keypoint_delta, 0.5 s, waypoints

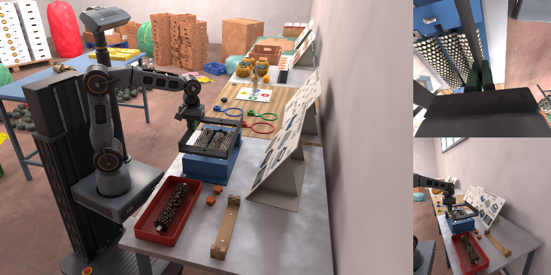R -65 587 1084, 0 100 -1, -96 0 28, 6. Base. Camera 757, 0 51 86, 100 1 0

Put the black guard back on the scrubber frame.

R504518547493500503504500499 B500500500
